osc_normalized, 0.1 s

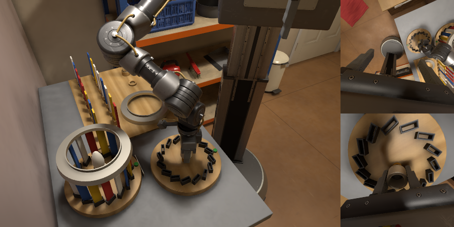R 413 -240 64, 0 0 -100, -99 -16 0, 40. L 457 -1 546, 0 0 -100, 0 -100 0, 110. Base. Camera 954 -221 759, -72 -10 -68, -14 99 0

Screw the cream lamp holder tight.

[0.000, 0.000, 0.000, 0.006, -0.002, -0.315, 0.42, 0.000, 0.000, 0.000, 0.000, 0.000, 0.000, -1.00, 0.000, 0.000, 0.000]
